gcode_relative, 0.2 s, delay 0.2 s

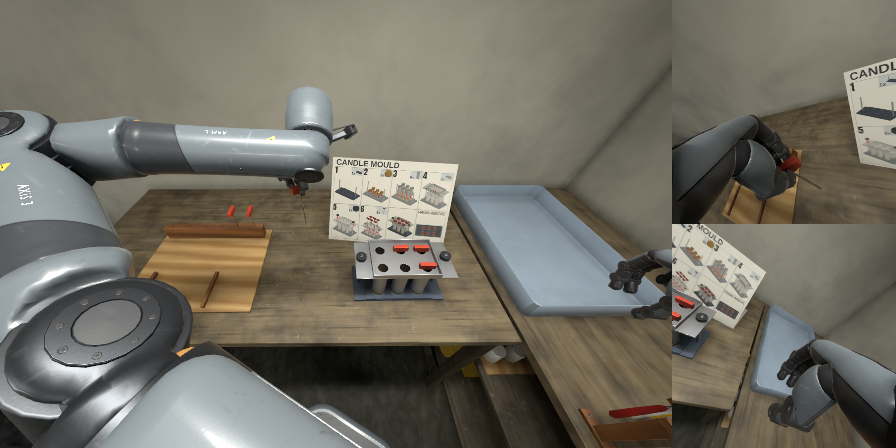R 510 -325 295, -1 -1 -100, 99 13 -1, 34, tips 17 22 123, 26 72 125, 6 72 124, -13 40 66. L 489 327 323, 0 0 -100, -43 -90 0, 8, tips 17 -33 123, 24 -57 124, 6 -57 124, -13 -42 57. Base. Head 27 45. Camera 123 37 647, 63 32 -70, 46 -89 0

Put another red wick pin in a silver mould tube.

T1 G91 G1 X0.0 Y0.0 Z0.0 A0.0 B0.0 C0.0 S34.2
T2 G91 G1 X5.2 Y-46.8 Z-1.0 A0.3 B0.0 C-6.9 S0.0
